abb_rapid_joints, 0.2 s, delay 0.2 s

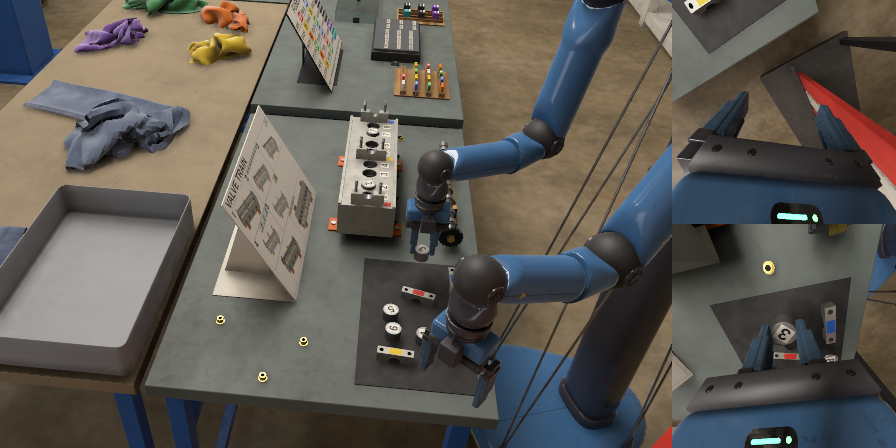R joints -17 4 96 0 -100 -54, 446 -105 82, 0 0 -100, -94 33 0, 34. L joints 15 27 85 0 -112 18, 574 349 208, 2 0 -100, -55 83 -1, 94. Torso joints 806. Base. Camera 947 931 1057, -21 -75 -63, -97 24 4
T_ROB_R: MoveAbsJ [-16.7,3.9,96.0,0.2,-99.7,-54.1], vmax, fine, tool0;
T_ROB_R: g_MoveTo 33.9;
T_ROB_L: MoveAbsJ [15.2,27.5,85.4,0.2,-111.9,18.3], vmax, fine, tool0;
T_ROB_L: g_MoveTo 94.0;
Set_torso [805.9];
Set_base [0.0,0.0,0.0];

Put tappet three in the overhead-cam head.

T_ROB_R: MoveAbsJ [-3.9,5.6,109.4,-0.1,-113.0,-67.0], vmax, fine, tool0;
T_ROB_R: g_MoveTo 24.0;
T_ROB_L: MoveAbsJ [15.2,27.5,85.5,0.2,-112.0,18.3], vmax, fine, tool0;
